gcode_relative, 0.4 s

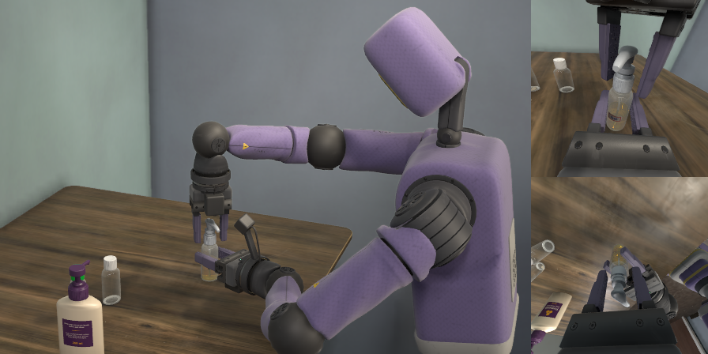R 472 -14 121, 0 0 -100, -83 -56 -1, 36. L 474 -13 81, 93 -37 1, -37 -93 0, 29. Camera -72 1326 781, 29 -89 -35, -95 -32 2

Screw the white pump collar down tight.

T1 G91 G1 X-2.5 Y1.2 Z-0.7 A0.0 B0.1 C33.4 S68.0
T2 G91 G1 X0.0 Y0.0 Z0.0 A0.0 B0.0 C0.0 S22.9
